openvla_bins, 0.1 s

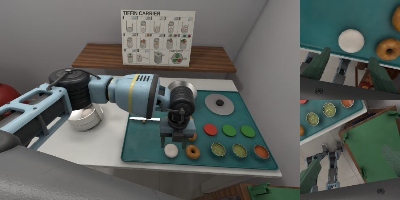R 401 102 248, 1 65 76, 96 20 -18, 110. L 88 170 505, -1 79 61, 100 4 -4, 68. Base. Head 16 49. Camera 572, 0 -65 -76

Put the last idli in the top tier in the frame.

128 128 128 128 128 128 255 128 130 131 128 128 128 158 128 128 128 128 128
